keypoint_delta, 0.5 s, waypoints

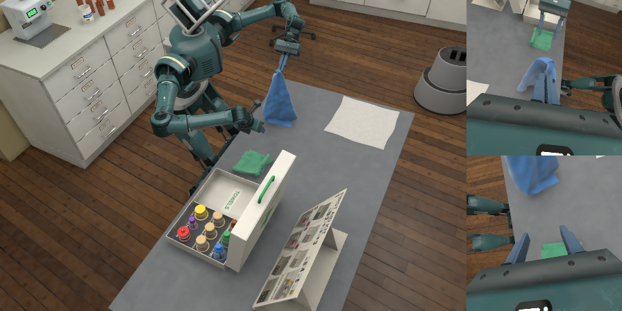R 8 1202 1246, 30 81 50, 86 0 -51, 61. L 135 1063 1472, -36 68 -63, -87 1 50, 2. Base. Camera 1343, -6 74 67, 100 8 0

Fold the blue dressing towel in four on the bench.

R500500500 L515438516486445464478444469 B500499500
